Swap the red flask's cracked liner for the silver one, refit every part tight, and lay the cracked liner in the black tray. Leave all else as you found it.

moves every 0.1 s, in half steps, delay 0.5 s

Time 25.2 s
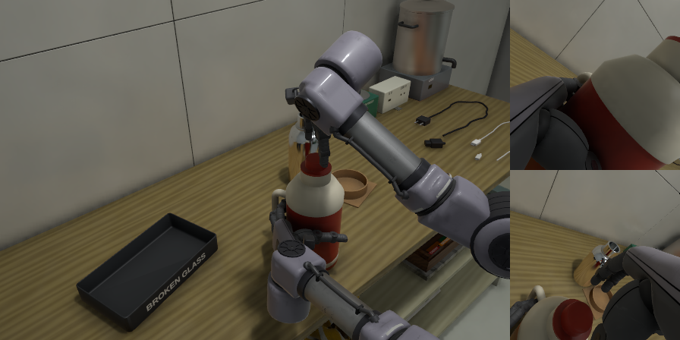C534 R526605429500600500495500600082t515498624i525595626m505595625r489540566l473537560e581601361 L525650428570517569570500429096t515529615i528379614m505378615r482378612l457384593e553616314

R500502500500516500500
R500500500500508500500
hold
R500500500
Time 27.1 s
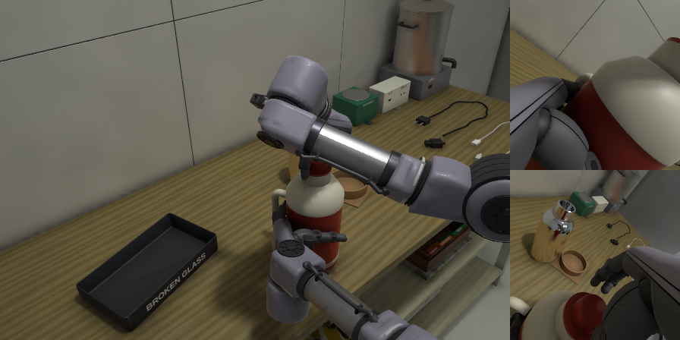C534 R525615429500600500561500579077t515501624i525592626m505593625r489540566l473537559e577587366 L525650428570517569570500429096t515529615i527385618m505387622r483388619l460395601e553616314

Lt500461509i499519505m500513501r500507502
Li499519505m500515502r500508502l500501501
R500500500t500502500i500499500m500498500 Lt500465506i499519505
Rt500506500i500496500m500495500 Li499520505l500502501
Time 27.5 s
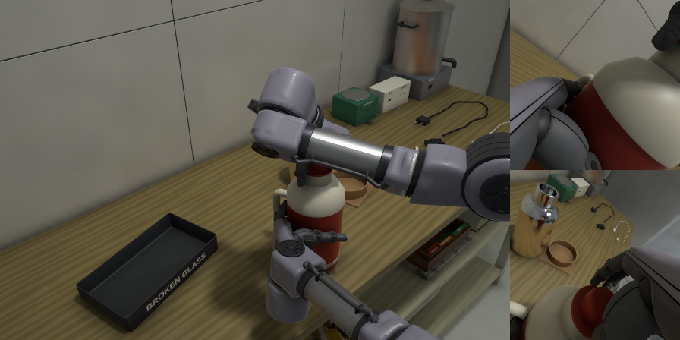C534 R526619429500600500571500570077t515501624i525593626m505593625r489540566l473537559e576582367 L525650428570518569570500429096t515525617i527386619m505390623r483389619l460396602e553616314

R498500499500498500500t500509500i499492500m500492500 Lt500467506i499520505l500503501
Rt500511500i499490500m500490500
Rt500511500i499490500m500489500
Rt500511500i499490500m500489500
Rt500505500i500497500m500497500
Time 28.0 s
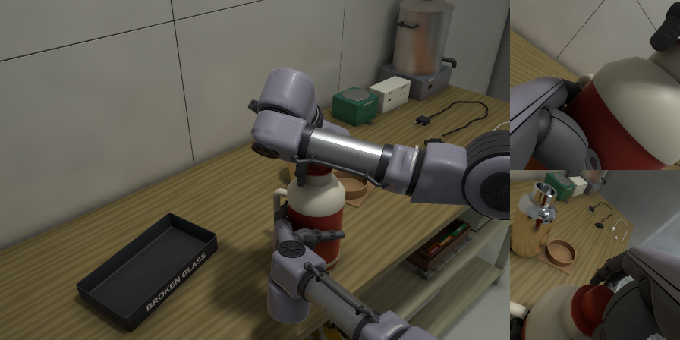C534 R526619429500600500572500570075t515502624i525592626m505591625r489540566l473537559e576581368 L525650428570517569570501429096t515514622i527389620m505390623r483390619l460396602e553616314

Rt502523496i499490499m500490497r500500498l500500498
Rt504540489i499482497m500482494r500500497
R500504500t504545486i498478496m500479493r500500497l500500497
R500506500500498500500t504545484i498475494m500476492r500500497
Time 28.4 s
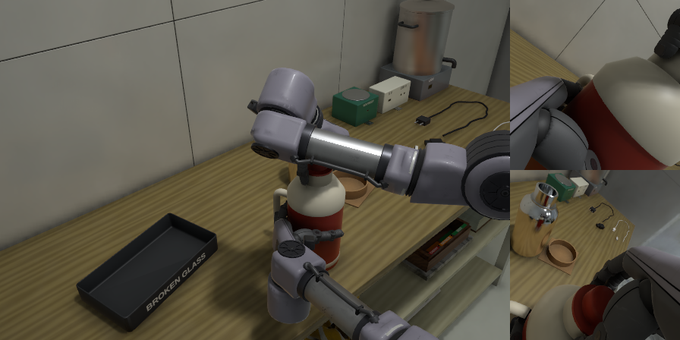C534 R526619429500600500571500570055t515512624i524582626m505582625r489540566l473537559e576581367 L525650428570517569570501429096t515514622i527390620m505390623r483390620l460397602e553616314

R500510500498488499500r500500497l500500498 Lt499470505i499520505m500516502r500509503l499502501
R500512500498478499500r500500497l500500498 Li499520505l499502501
R500512500500468500500i498476495r500500497l500500498 Lt499471505i499520505l499502501
R501512498500458500500 Li499519505r501510503l499502501
R501512498500440500500m500477493r500501497l500501498 Li499519505l499502501
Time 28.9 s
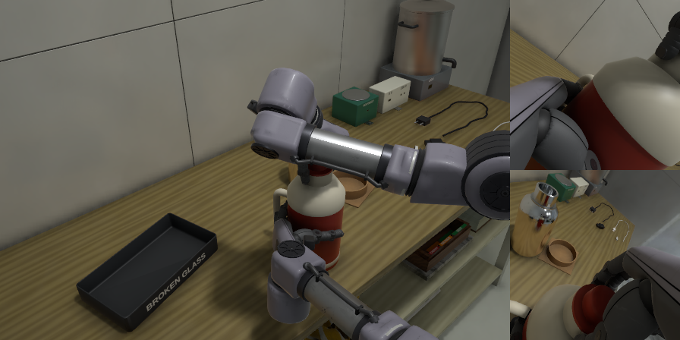C534 R526619429500600500571500570052t515514624i524581626m505580625r489540563l473537557e576581367 L525650428570517569570501429096t515514622i526390620m505390623r484390620l460397602e553616314

R499510498500426500500 Li500519504l499502501
R499510498500410500500t500545484 Li500519504r501510503l499502501
R499510498501398498500r500501499l500501499 Lt499471505i500519504l499502501
R501508498501392498500 Li500518504r501511503l499502501
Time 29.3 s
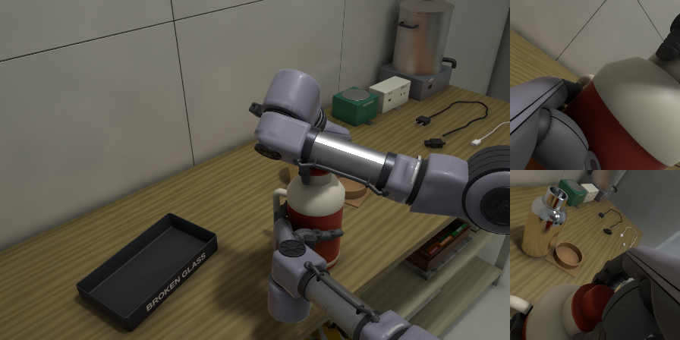C534 R526619429500600500562500578051t518514624i524580625m505579625r489541559l473537554e577588366 L525650428569517570571500429096t515514622i526390620m505391623r484390620l460397602e553616314

R502508499500392500500 Lt499471505i500518504l499502501
R502506499500390500500t506546485r500501500l500501499 Li500518504l499502501
R502506499500392500500 Li500518504l499502501
R502504499500390500500 Lt499472505i500518504l499502501
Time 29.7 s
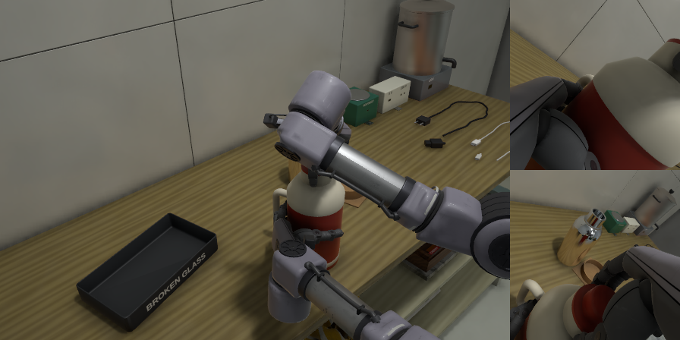C534 R525619429499600500510500599051t513514624i523580625m505580625r488542557l473538552e583606359 L525650428569517570571501429096t515515622i526391621m505391624r484391621l460398603e553616314

R502504499500390500500 Li500518504l499502501
R502502499500390500500 Li500518504l499502501
R502502501500390500500t507546484 Li500518504r500511503l499502501
R500500500498392501500 Li500518504r500511503l499502501
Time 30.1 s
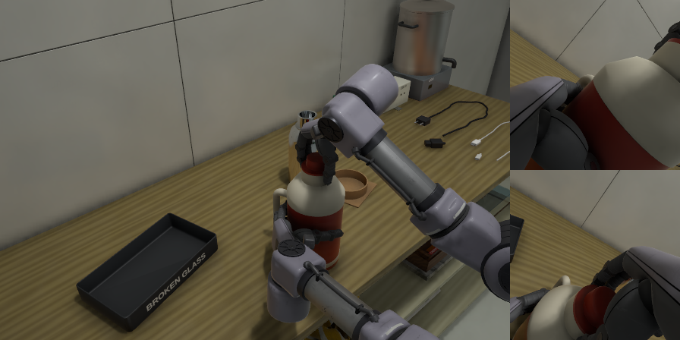C534 R525619429500600500447500585051t512514624i523580625m505580625r488543556l472539551e588613361 L525650428570517570571501429096t515515622i526391621m505391624r484391621l460398603e553616314

R500500500498392501500 Lt500472505i500518504r500510503l498502501
R500500500498394501500 Li500518504r500509502l498503501
R500500500499402502500 Li500517504r500508502l498503501
R501500498499422502500 Li500517504r500508502l498502501
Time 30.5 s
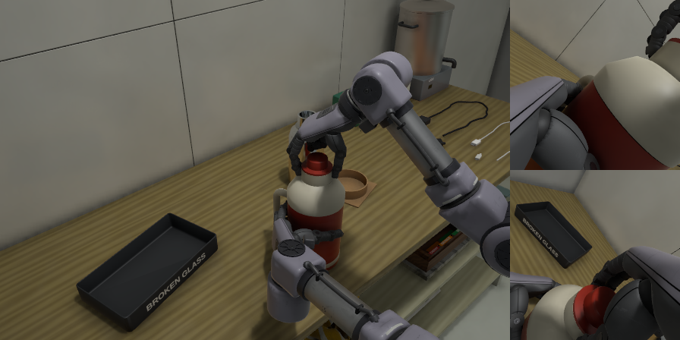C534 R525619429501600501403500525051t512513624i523580625m505580625r488543556l472540551e594613374 L525650428570518569570501429096t515515622i526391621m505392624r484391621l460398603e553616314

R501500498500444500500 Lt500473505i500517504m500515501r500510502l498502501
R500500500500460500500 Li500517504r500510502l498502501
R500500500500468500500 Li500517504r500510503l498503501
R501500498500480500500 Li500517504r500510502l498503501
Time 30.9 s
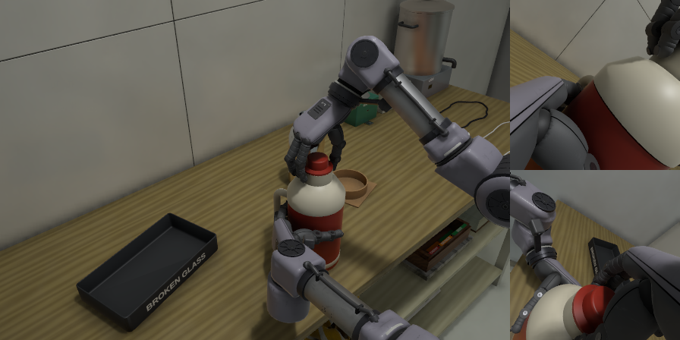C534 R526619429500600500412500452051t515513624i523580625m505579625r488543556l472540551e595600388 L525650428570518569570500429096t515515622i526391621m505392624r484391621l460398603e553616314

R501500498 Li500517504r500510503l498502501
Li501517504r500510502l498502501
Li501517504r500510502l498502501
Rt503536491i499482497m500483496 Li501517504r500510502l498502501
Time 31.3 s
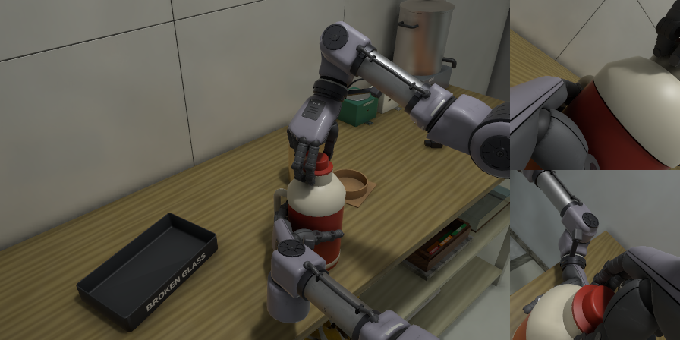C534 R526618429500600500444500417051t515514624i523580625m505579625r488543556l472540551e590576393 L525650428570518569570501429096t515515622i526392621m505392624r484392621l460398603e553616314

R500500500500502500500t501513499i500494500m500494499 Li501517504r500509502l497502501
Rt500499500i500501500m500500501 Lt501473506i501517504r500509502l497503501
Rm500501500 Li501517504r500509502l498504501
Li501516504r500509502l497503501
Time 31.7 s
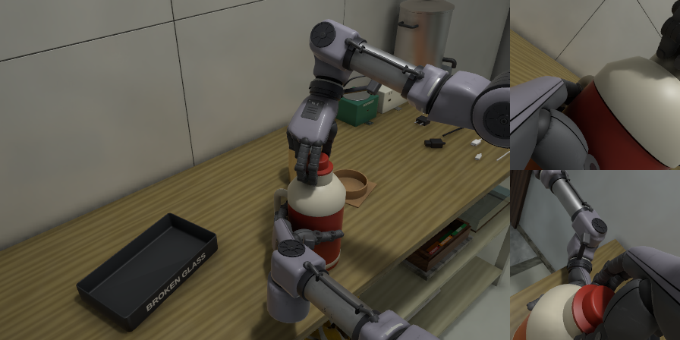C534 R526618429500600500449500414051t515514624i523580625m505579625r488543556l472540551e589571393 L525650428570518569570501429096t514516621i526392621m505392624r484392621l460398603e553616314

Rt500500499i500501500m500501499 Lt501473506i501516504r500509502l497501500
R500500500500504500500t500498500i500503500m500502500 Li501516504r500509502l497501500
R500500500500516500500t500494500i501507500m500507500r500499503l500499502 Li501516504r500509502l497502501
R500502500500530500500t500492500i501509500m500509500r500499505l501498505 Li501516504r500509502l497502501
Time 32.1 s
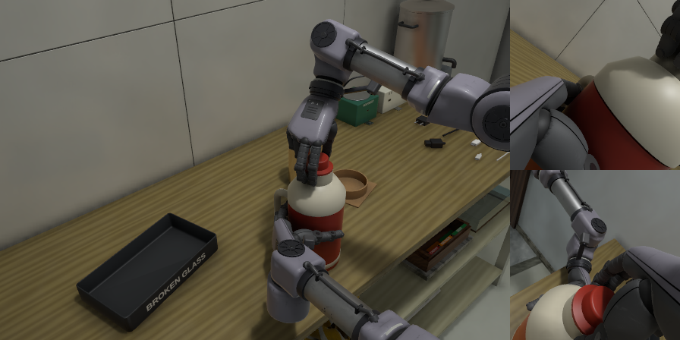C534 R526618429500600500448500415056t515511624i524582625m505581626r488543556l472540551e589572393 L525650428570518569570501429096t515517621i526392621m505392624r484392621l460399603e553615314

R502502499500536500500i501508500m500508500r500499505l501498506 Li501516504r500509502l497502501
R502502499500554500500t500497500i500503500m500504500r500499505l500499505 Li501516504r500509502l497502501
R502502499500578500500t500500501i500499500m500501500r500499504l500500504 Li501516504r500509502l497502501
R501504498500594500500i500498500m500498500r500499504 Li501516504r499509502l496502501
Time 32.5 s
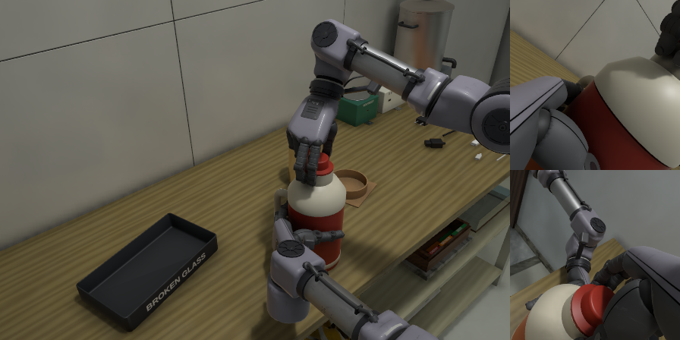C534 R525618429500600500446500416059t515509624i524584625m505583625r488543556l472540551e589573393 L525650428570517569570501429096t515517621i526392621m505392624r484392621l460398603e553616314

R501500498499600502500t500501500i500498500r500499502 Li501516504r499509502l497503501
R498500499499606502500 Li501516504r499509502l497504501
R500500500500606500500i500499500 Li501516504r499509502l496503501
R500500500500602500500 Li501516504r499509502l496501500
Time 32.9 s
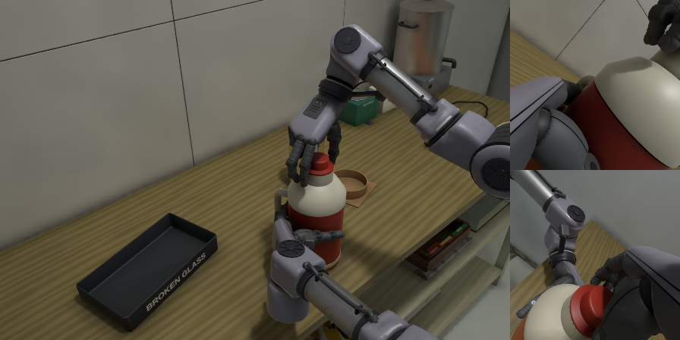C534 R526618429500600501417501445074t515503624i525592625m505592625r489541564l473538558e594597389 L525650428570517569570501429096t515517621i526392621m505392624r484392621l460398603e553616314

R500498500500602500500 Li502516504m500515502r499509502l496501500
R501500498501604498500 Li502516504r499509502l496502500
R499500498501606498500 Li502516504r499509502l496502501
R498500499501604498500 Li502515503r499509502l496502501
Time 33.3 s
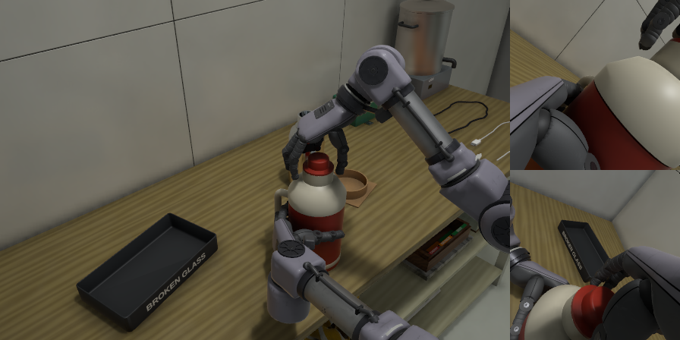C534 R526619429500600500400500505072t515504624i524590625m505590625r489540566l473538559e596610380 L525650428570517569570501429096t515517621i526392621m505392624r484392621l461399603e553616314

R498498501501604498500 Li502515503r499509502l496502501
R498498499501602496500 Li502515503r499509502l496503501
R499500498501604496500 Li502515504r499509502l496502501
R498500499501606498500 Li502515504r499509502l495502500
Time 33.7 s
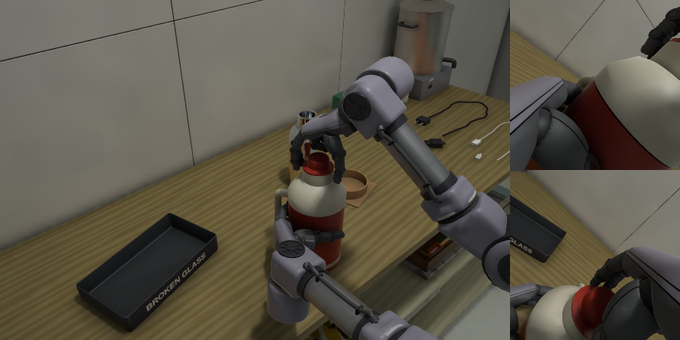C534 R526619428499600499436500577071t515504624i524590625m505590625r489540566l473538559e589614362 L525650428570517569570501429096t515517621i526392621m505393624r484392621l460399603e553616314

R498500501500604500500 Li502515504r499509502l495503501
R499498502502594499500 Li502515503r499509502l495503501
R500498500501578498500 Li502515503r499509502l495502500
R502500501500552500500 Li502515503r499509502l495502500
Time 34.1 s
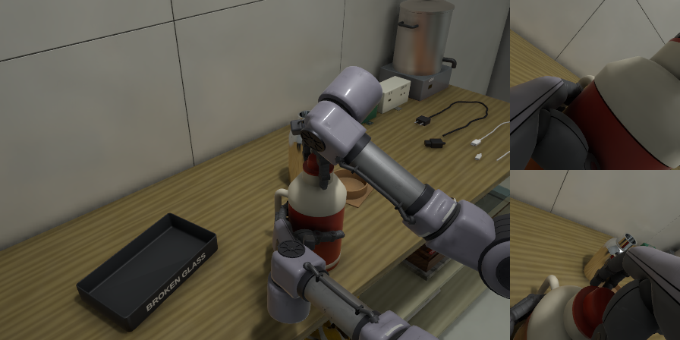C534 R526618428500600499495501600071t515504624i524590625m505590625r489540566l473538559e584609359 L525650428570517569570501429096t515517621i526392621m505393624r484392621l460399603e553616314

Li502515503r499509502l495502500
Lt501472506i502514503r499509502l495502501
R501500498500500500500 Li502514503r499509502l495502501
Li502515504r499509502l495502501
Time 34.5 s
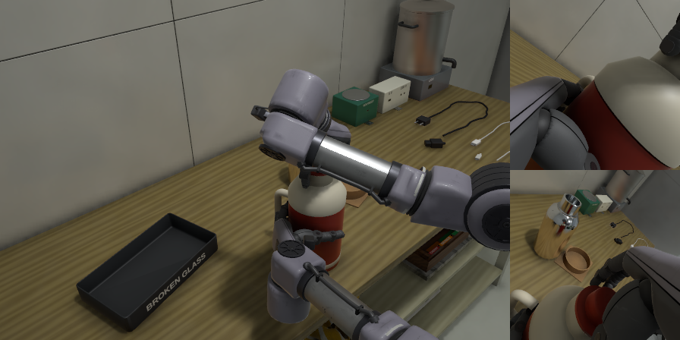C534 R525618429500600500559499580071t515504624i524590625m505590625r489540566l473538559e578592364 L525650428570517569570501429096t515517621i526392621m505393624r484392621l460399603e553616314

Rt500502500 Li503515504r499509502l495502501
R502502499t500505500i500496500m500496500 Li503515504r499509502l495502500
R504502499500498500500t500508500i499493500m500493500 Li503515503r499509502l495503501
Rt500510500i499490500m500490500 Li503515503r499509502l494503500
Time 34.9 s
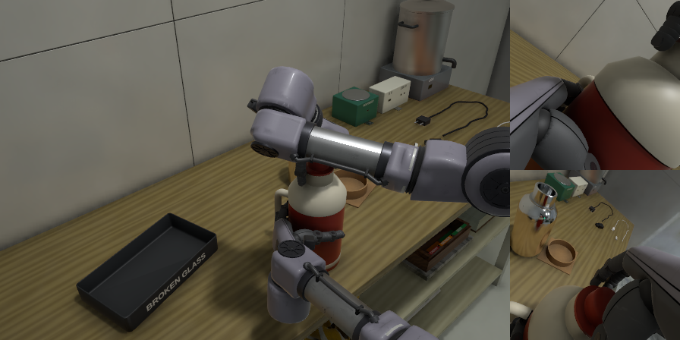C534 R526618429500600500572500570071t515504624i524590625m505590625r489540566l473538559e576580368 L525650428570517569570501429096t515517621i526392621m505393624r484392621l460399603e553616314

R502500499500498500500t500511500i499489500m500489500 Li503515503r499509502l494502500
Rt500499500i499490500m500490500 Li503514503r499509502l494502500
Rt501517498i500493499m500494498r500500499l500500499 Li503514503r499509502l494502501
R498500499500484500500t502536493i499486498m500487496r500500497l500500497 Li503514503r499509502l494502501
R496500499500460500500t504548486i499481496m500482494 Li503514503r499509502l494503501
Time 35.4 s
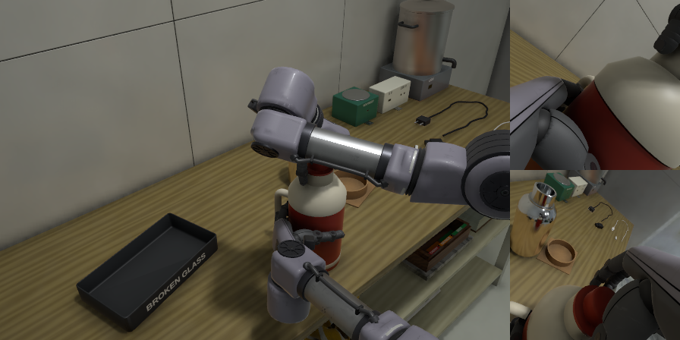C534 R526618429500600500571500570060t515510624i524585625m505585625r489540566l473538559e576582367 L525650428570517569570501429096t515517621i526392621m505393624r484392621l460399603e553616314

R500500500500434500500t503545486i498479496m500480494r500500497l500500498 Li503514503r499509502l494503501
R502500499500412500500t504546484i498476495m500477493r500500497l500500498 Li503514503r499509502l494502500
R502500499500400500500l500500498 Li503514503r499509502l494502500
R502500501500394500500r500500497l500500498 Li503514503r499509502l494502500
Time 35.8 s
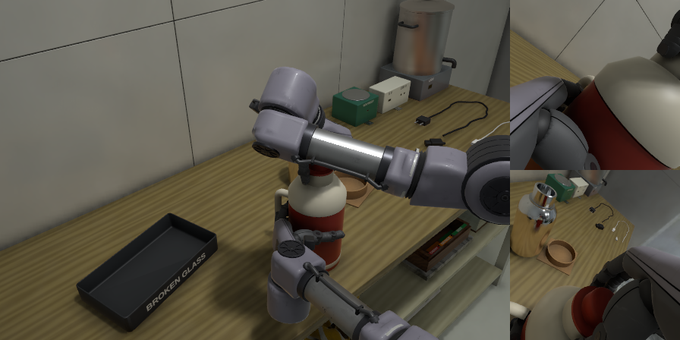C534 R526618429500600500571499570054t515510624i523579626m505579626r489540565l473538559e576583367 L525650428570517569570501429096t515517621i526393621m505393624r484393621l460399603e553616314

R502500501500396500500 Li503514503r499509502l494502501
R502500501500396500500r500501497l500501498 Li503514503r499509502l493502501
R500500500500396500500 Li503514503r499509502l493503501
R499500502500396500500 Li504514503r499509502l493503501
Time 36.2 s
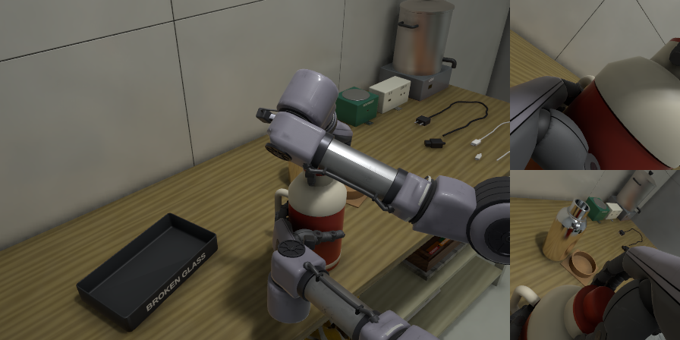C534 R526618428500600500527500596052t515514624i523580625m505580625r489540561l473538555e581603360 L525650428570517569570501429096t515517621i526393621m505393624r484393621l461399603e553616314

R499500502500394500500r500501499l500501498 Li504514503r499509502l493503500
R500500500500394500500 Li504514503r499509503l493503500
R500500500500394500500 Lt500472506i504514503r499509503l493502500
R499500502498396499500 Li504514504r499510503l493502501
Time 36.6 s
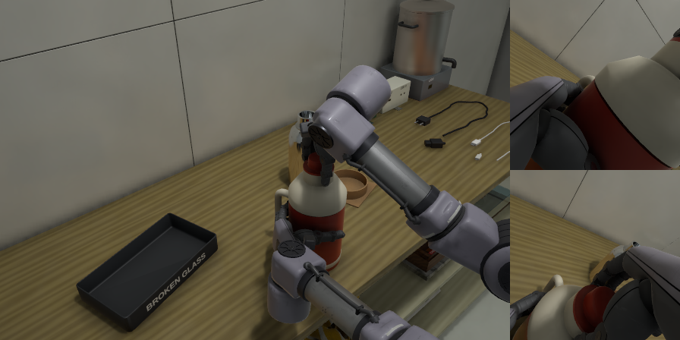C534 R526618428500600500456500590052t515514624i523580625m505580625r488541558l473539553e588613360 L526650428570517569570501429096t515517621i526393621m505393624r484393621l460399603e553616314

R499500502498396499500 Li504514504r498508502l493502501
R501500502496392499500 Li504514504r498507502l493503501
R502500501496396501500 Li504514503r498507502l493503501
R500500500498398501500 Li504515503r498507502l493503501
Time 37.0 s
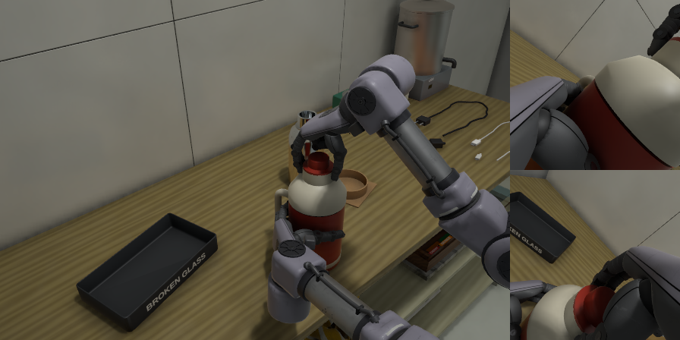C534 R526618428500600501411500545052t515513624i523580625m505580625r488542556l472540551e592614369 L525650428570518569570501429096t515517621i526392621m505393624r484393621l461399603e553616314

R500500500498410499500 Li504514503r498507502l493503501
R500500500498432499500 Li504514503r498507502l493503501
R501500498498450499500 Li504514503r498506502l492503500
R502500499498466499500 Li504514503r498506501l492503500
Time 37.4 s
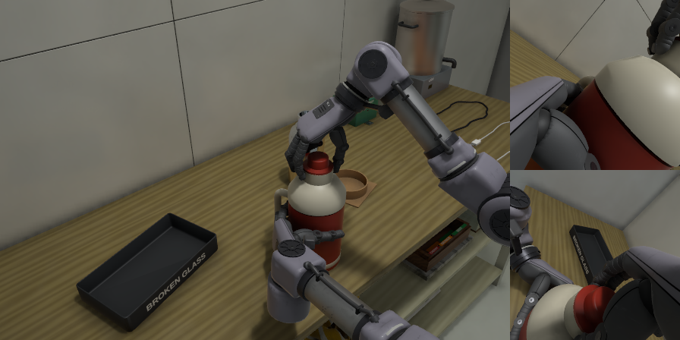C534 R526618428500600501403501474052t515513624i523580625m505580625r488542556l472540551e596606384 L525650428570518569570501429096t515517621i526392621m505393624r484392621l461399603e553616314

Li504514503r498506501l492503500
Li505514503r498506501l492503501
Li505514504r499510503l492503501
R501500498t504541488i498478496m500479494r500501499l500501500 Li505514504r499511503l492503501
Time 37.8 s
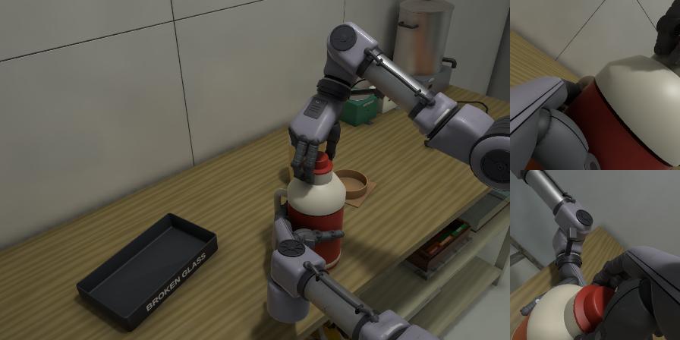C534 R526618429499600500439500421052t515514624i523580625m505580625r488542556l472540551e591581392 L525650428570518569570501429096t515517621i526392621m505393624r484392621l461399603e553616314

Rt502520497i499490499m500490498 Li505514504r498510503l492503501
R501500498500502500500t499500500i500501500m500500501r500499500l500499500 Li505514503r498507502l492503501
Rt500499500m500501500r500499501l500499500 Li505514503r498506501l492503501
Li505514503r498506501l492503501
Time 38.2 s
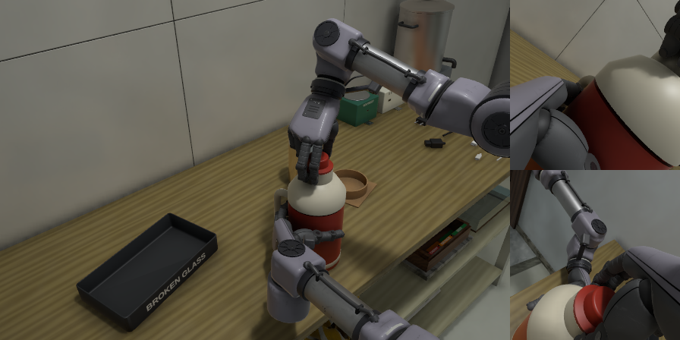C534 R526618429499600500448500414052t515514624i523580625m505580625r488542556l472540551e590575393 L525650428570518569570501429096t515517621i526392621m505392624r484392621l460399602e553616314

Rt500501500i500501500m500501500 Li505514503r498507502l492504501
Rt500499500i500502500m500502500 Li505514503r498511503l492504501
R500500500499514498500t500496500i501506500m500505500r500500501l500500501 Li505514503r498510503l492503501
R500500500501532498500t500492499i501508500m500508499r500499505l500499504 Li505514503r498507502l491503501
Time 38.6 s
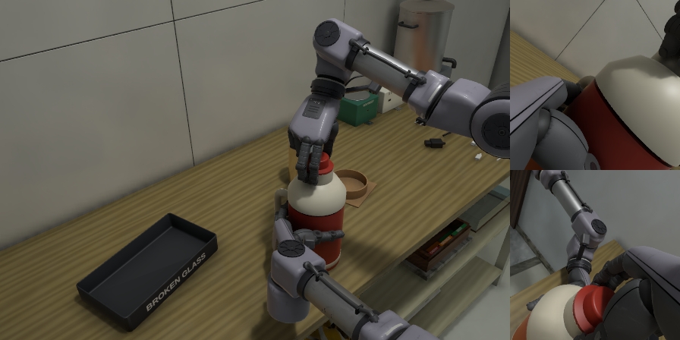C534 R526618429499600500448500415055t515511624i524581626m505581626r488542556l472540551e590577393 L525650428570518569570501429096t515517621i526392621m505393624r484392621l460399603e553616314

R502502499500550500500t500492500i501509500m500509500r500498506l501498505 Li505513503r498506501l491503501
R502502499500572500500t500496500i500504500m500505500r500498506l500498505 Li505513503r498505501l491504501
R502502499500592500500m500501500r500499505l500499504 Li505514503r498507502l491504501
R501502498500602500500t500501500i500498500m500498500r500500503l500500503 Li505514503r498510502l491504501
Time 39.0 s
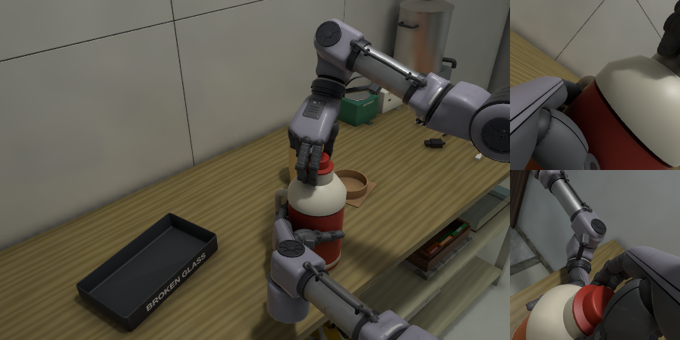C534 R526618429500600500445500417060t515509624i524585626m505584626r488542557l472539551e590578393 L525650428570518569570501429096t515517621i526392621m505393625r484392621l461399603e553616314

R499500498499602502500i500498500 Li506513503m501515501r498509502l491503501
R498500499499604502500t500501500 Li506513503m501515501r498508502l491504501
R501500498500604500500l500500501 Li506513503m501515501r498509502l491504501
R501500498501604498500 Li506513503m501515501r498509502l491504500
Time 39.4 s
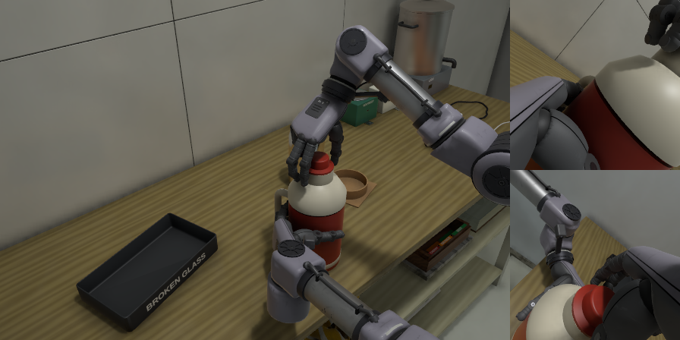C534 R526618429500600500417501444075t515502624i525592626m505592626r489540563l473537557e593594390 L525650428570518569570501429096t515517621i526392621m505393624r484392621l461399603e553616314

R500500500501604498500 Li506513503m501515501r498509502l491503500
R498500499501602498500 Li506513503m501515501r498509502l491503501
R498500499501604498500 Li506513503m501515501r498509502l491503501
R498498499502604499500 Li506513504r498509502l491504501
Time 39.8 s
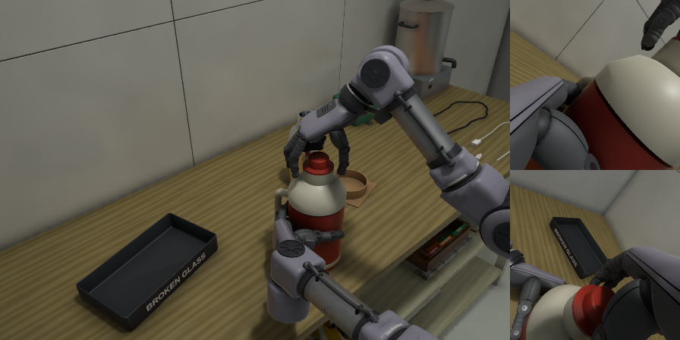C534 R526618428499600500401499514072t515503624i524590626m505590626r489540566l473537559e596611379 L525650428570518569570501429096t515517621i526392621m505393624r484392621l461399603e553616314

R498498499502604499500 Li506513503m501515501r498509502l491504501
R498500499501604498500 Li506514503m501515501r498509502l491503501
R498500499501602498500 Li506514503m501515501r498509502l491503501
R498500499501602498500 Li506513503m501515501r498509502l491504501
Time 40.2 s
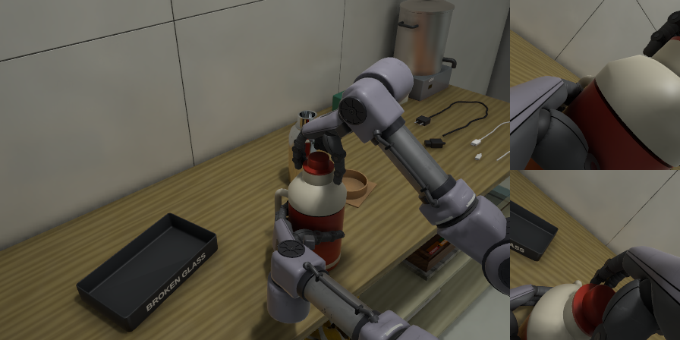C534 R526618428499600499436500577072t515503624i524590626m505590626r489540566l473537560e590614364 L525650428570517569570501429096t515517621i526392621m505393624r484392621l460399603e553616314

R498498499501602498500 Li506513503m501515501r498509502l491504501
R499498502501588498500 Li506513503m501515501r498509502l491503501
R502498501500566500500 Li506513503m501515501r498509502l491503501
R502500499500536500500 Li506513503m501515501r498509502l491503501
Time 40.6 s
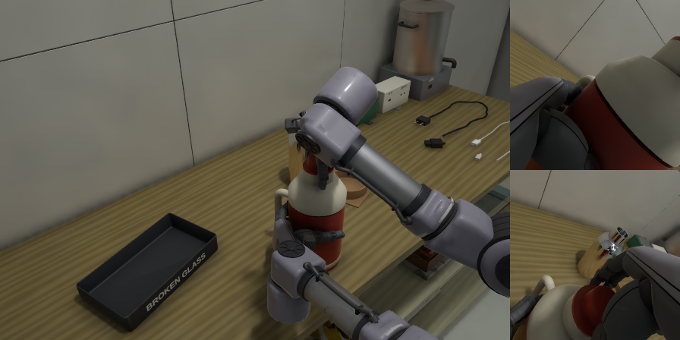C534 R526618428499600500503500600072t515503624i524590626m505590626r489540566l473537560e584608359 L525650428570517569570501429096t515517621i526392621m505393624r484392621l461399603e553616314

Li506513503m501515501r498509502l491504501
Li507513503m501515501r498509502l491504501
Li507513503m501515501r498509502l491503500
Rt500503500i500499500m500498500 Li507513503m501515501r498509502l491503500
